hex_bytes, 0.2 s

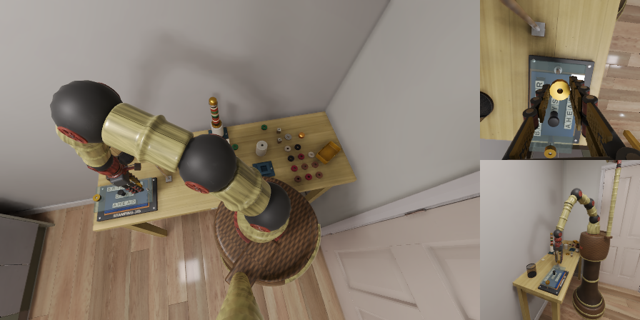R -479 920 307, 2 100 -1, 33 -2 -94, 33. Camera 1070, 1 90 43, 100 -1 0

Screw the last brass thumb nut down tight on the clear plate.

808800843800800800CE9
